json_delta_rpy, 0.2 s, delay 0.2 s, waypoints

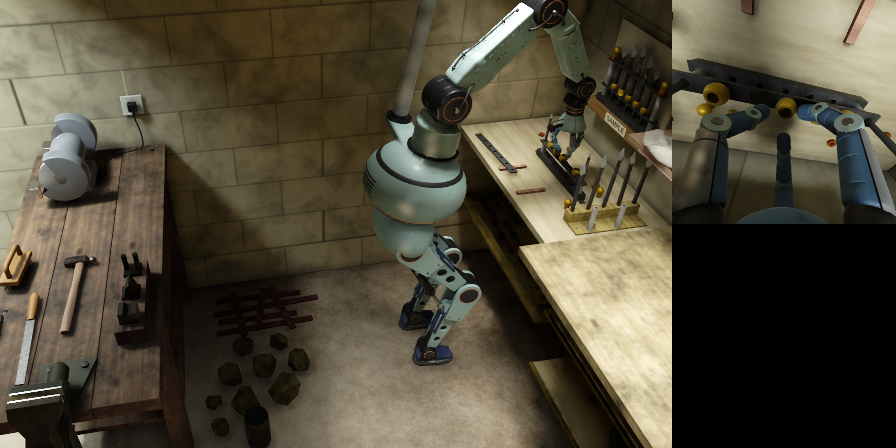R 465 67 810, 7 1 -100, 29 96 3, 37, tips 0 -27 147, 23 13 146, -23 13 147. Base. Camera -709 -1612 1963, 16 77 -62, 98 -20 0

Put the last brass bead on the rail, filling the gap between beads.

{"arm": {"position": {"x": 32.2, "y": -32.4, "z": 28.6}, "rotation": {"roll": 0.6, "pitch": 0.4, "yaw": -14.2}, "thumb": {"thumb_x": 0.0, "thumb_y": 0.0, "thumb_z": 0.1}, "index": {"index_x": 0.8, "index_y": 0.8, "index_z": 0.0}, "middle": {"middle_x": -0.3, "middle_y": -0.3, "middle_z": 0.0}}, "base": {"forward": -0.3, "left": -0.3, "turn_left": 0.0}}
